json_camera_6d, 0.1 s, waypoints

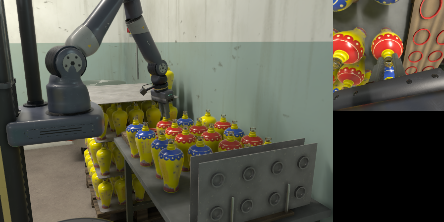R -5 19 1319, 15 93 34, -63 -18 76, 21. Base. Camera 504, -1 -97 -23
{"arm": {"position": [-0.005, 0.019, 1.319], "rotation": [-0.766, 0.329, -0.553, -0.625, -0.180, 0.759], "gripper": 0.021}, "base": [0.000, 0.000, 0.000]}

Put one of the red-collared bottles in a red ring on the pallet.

{"arm": {"position": [-0.005, 0.015, 1.318], "rotation": [-0.773, 0.326, -0.544, -0.617, -0.182, 0.766], "gripper": 0.000}, "base": [0.000, 0.000, 0.001]}
